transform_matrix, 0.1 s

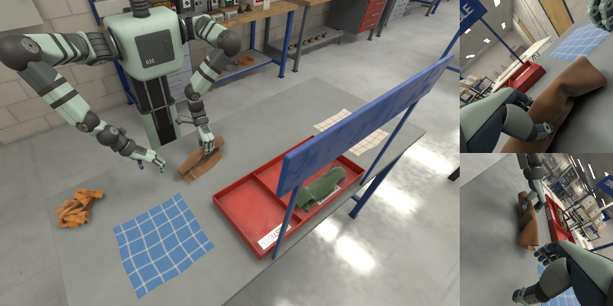R 430 -220 90, 0 0 -100, 55 83 0, 66, tips 13 0 104, 18 78 105, 3 78 105, -11 79 103. L 446 3 50, 14 -17 -98, -99 1 -14, 15, tips 15 -18 105, 17 -48 105, 1 -42 107, -11 -40 103. Base. Camera 1086 -309 770, -57 40 -72, 58 82 -1
right matrix: -0.834 0.552 -0.003 0.430 0.552 0.834 -0.004 -0.220 0.000 -0.005 -1.000 0.090; gripper: 0.066; thumb: 0.013 0.000 0.104; index: 0.018 0.078 0.105; middle: 0.003 0.078 0.105; ring: -0.011 0.079 0.103
left matrix: -0.035 -0.990 0.139 0.446 -0.985 0.011 -0.172 0.003 0.169 -0.143 -0.975 0.050; gripper: 0.015; thumb: 0.015 -0.018 0.105; index: 0.017 -0.048 0.105; middle: 0.001 -0.042 0.107; ring: -0.011 -0.040 0.103
base: 0.000 0.000 0.000

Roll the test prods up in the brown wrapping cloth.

left matrix: -0.030 -0.993 0.110 0.434 -0.987 0.012 -0.161 0.003 0.159 -0.113 -0.981 0.045; gripper: 0.000; thumb: 0.014 -0.036 0.100; index: 0.017 -0.040 0.102; middle: 0.004 -0.034 0.103; ring: -0.011 -0.039 0.102
